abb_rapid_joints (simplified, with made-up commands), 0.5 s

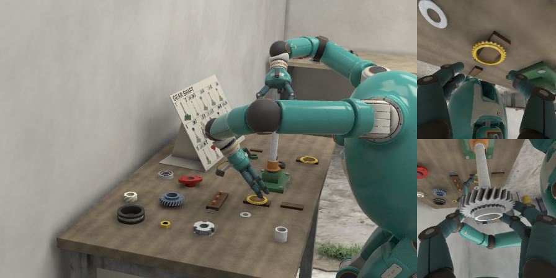R joints 113 73 -69 121 -51 53 63, 386 -6 267, -13 70 -70, -99 -10 8, 72, tips 0 -48 146, 12 52 146, -12 31 146. L joints 107 66 -97 98 -51 81 -17, 390 181 55, -56 -19 -80, 45 -89 -11, 79, tips 0 49 145, 12 -47 147, -12 -48 147. Torso joints 410. Camera 60 1807 766, 28 -91 -32, -95 -30 3
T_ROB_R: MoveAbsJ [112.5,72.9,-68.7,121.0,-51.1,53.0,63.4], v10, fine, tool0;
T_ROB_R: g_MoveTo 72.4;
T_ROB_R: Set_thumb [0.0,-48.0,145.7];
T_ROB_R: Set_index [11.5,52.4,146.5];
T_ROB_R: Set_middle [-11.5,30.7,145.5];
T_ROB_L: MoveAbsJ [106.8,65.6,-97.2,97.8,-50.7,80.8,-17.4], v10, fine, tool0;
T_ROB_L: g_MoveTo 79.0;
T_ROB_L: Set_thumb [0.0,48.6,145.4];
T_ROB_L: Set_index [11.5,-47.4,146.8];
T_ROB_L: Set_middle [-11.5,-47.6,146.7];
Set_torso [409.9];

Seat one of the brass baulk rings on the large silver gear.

T_ROB_R: MoveAbsJ [113.3,71.6,-69.9,121.0,-52.2,51.6,64.5], v20, fine, tool0;
T_ROB_R: g_MoveTo 57.8;
T_ROB_R: Set_thumb [0.0,-22.6,142.1];
T_ROB_R: Set_index [11.5,19.5,143.0];
T_ROB_R: Set_middle [-11.5,24.5,144.4];
T_ROB_L: MoveAbsJ [106.8,65.7,-97.1,97.9,-50.7,80.8,-17.4], v10, fine, tool0;
T_ROB_L: g_MoveTo 79.1;
T_ROB_L: Set_thumb [0.0,48.8,145.4];
T_ROB_L: Set_index [11.5,-47.7,146.8];
T_ROB_L: Set_middle [-11.5,-47.4,146.5];
